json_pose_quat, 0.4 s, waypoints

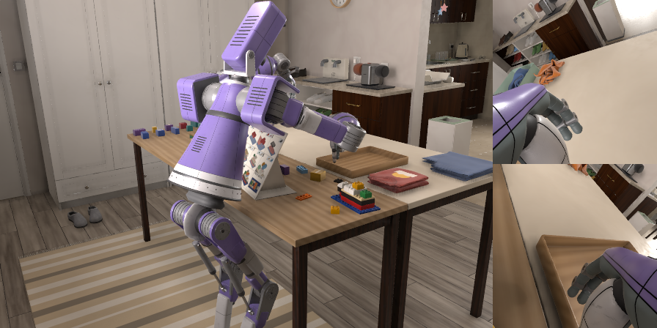R 601 -69 887, -1 0 -100, 87 50 0, 44, tips 15 18 124, 24 76 126, 7 76 126, -10 40 66. L 704 289 1113, 0 0 -100, -91 -41 0, 43, tips 15 -17 124, 24 -75 125, 6 -75 125, -10 -40 66. Base. Camera -1069 -1223 1498, 66 69 -30, 72 -70 -3
{"right": {"position": [0.601, -0.069, 0.887], "rotation": [0.003, -0.500, -0.866, 0.000], "gripper": 0.044, "thumb": [0.015, 0.018, 0.124], "index": [0.024, 0.076, 0.126], "middle": [0.007, 0.076, 0.126], "ring": [-0.010, 0.040, 0.066]}, "left": {"position": [0.704, 0.289, 1.113], "rotation": [0.002, 0.841, -0.541, -0.001], "gripper": 0.043, "thumb": [0.015, -0.017, 0.124], "index": [0.024, -0.075, 0.125], "middle": [0.006, -0.075, 0.125], "ring": [-0.010, -0.040, 0.066]}, "base": [0.000, 0.000, 0.000]}

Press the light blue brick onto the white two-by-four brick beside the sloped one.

{"right": {"position": [0.600, -0.069, 0.888], "rotation": [0.003, -0.501, -0.865, -0.001], "middle": [0.006, 0.077, 0.126], "ring": [-0.010, 0.041, 0.066]}, "left": {"position": [0.702, 0.289, 1.114], "rotation": [-0.003, 0.839, -0.543, 0.002], "thumb": [0.015, -0.018, 0.124], "index": [0.024, -0.076, 0.125], "middle": [0.006, -0.076, 0.125], "ring": [-0.010, -0.040, 0.065]}, "base": [0.036, 0.004, 0.033]}
